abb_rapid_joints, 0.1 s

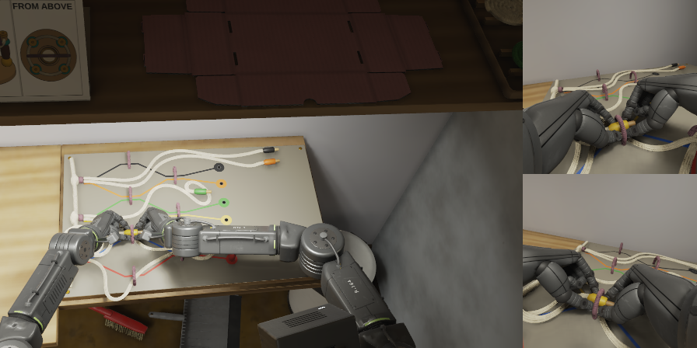R joints 77 1 -94 73 35 -53 114, 600 171 22, 11 56 -82, 98 -19 0, 5, tips 12 24 105, 13 48 107, 6 36 60, -8 34 54, -18 33 49. L joints 72 56 -86 87 101 -29 27, 603 198 23, -6 -62 -78, -100 9 0, 5, tips 12 -26 105, 13 -51 106, 6 -37 56, -8 -35 50, -18 -34 46. Torso joints 688. Base. Camera -134 275 1385, 50 -27 -82, -28 -95 14
T_ROB_R: MoveAbsJ [77.0,1.1,-93.6,72.8,35.3,-53.3,113.6], vmax, fine, tool0;
T_ROB_R: g_MoveTo 5.0;
T_ROB_R: Set_thumb [11.8,24.5,104.9];
T_ROB_R: Set_index [13.2,47.6,106.5];
T_ROB_R: Set_middle [5.6,36.4,60.4];
T_ROB_R: Set_ring [-8.4,33.7,53.8];
T_ROB_R: Set_little [-17.7,32.9,49.0];
T_ROB_L: MoveAbsJ [72.3,56.2,-86.5,87.2,101.5,-29.3,26.6], vmax, fine, tool0;
T_ROB_L: g_MoveTo 5.0;
T_ROB_L: Set_thumb [11.7,-26.4,105.2];
T_ROB_L: Set_index [13.1,-50.8,105.7];
T_ROB_L: Set_middle [5.9,-37.1,56.2];
T_ROB_L: Set_ring [-8.0,-35.0,50.4];
T_ROB_L: Set_little [-18.1,-34.1,45.8];
Set_torso [688.0];
Set_base [0.0,0.0,0.0];

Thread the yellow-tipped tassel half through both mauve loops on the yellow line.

T_ROB_R: MoveAbsJ [77.0,1.1,-93.6,73.0,35.2,-53.4,113.7], vmax, fine, tool0;
T_ROB_R: g_MoveTo 0.0;
T_ROB_R: Set_thumb [12.9,31.7,102.8];
T_ROB_R: Set_index [14.3,44.1,104.1];
T_ROB_R: Set_middle [5.6,36.4,58.0];
T_ROB_R: Set_ring [-8.5,33.5,52.6];
T_ROB_R: Set_little [-17.0,32.8,47.9];
T_ROB_L: g_MoveTo 0.0;
T_ROB_L: Set_thumb [12.7,-32.7,103.8];
T_ROB_L: Set_index [14.0,-44.4,103.8];
T_ROB_L: Set_middle [5.8,-37.1,55.7];
T_ROB_L: Set_little [-17.6,-34.1,45.0];
